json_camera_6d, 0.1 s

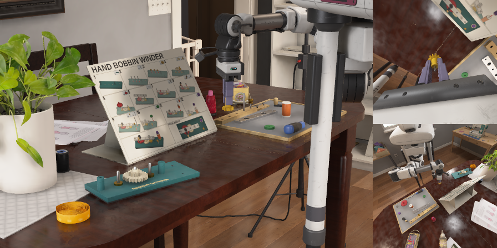R 124 -72 1858, 1 96 29, -21 -28 94, 15. Base. Camera 583, -1 -96 -27
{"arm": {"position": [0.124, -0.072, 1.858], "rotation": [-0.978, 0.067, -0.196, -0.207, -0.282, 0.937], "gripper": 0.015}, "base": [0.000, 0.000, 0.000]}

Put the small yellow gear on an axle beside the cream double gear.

{"arm": {"position": [0.092, -0.059, 1.814], "rotation": [-0.957, 0.089, -0.277, -0.291, -0.267, 0.919], "gripper": 0.000}, "base": [0.000, 0.000, 0.000]}
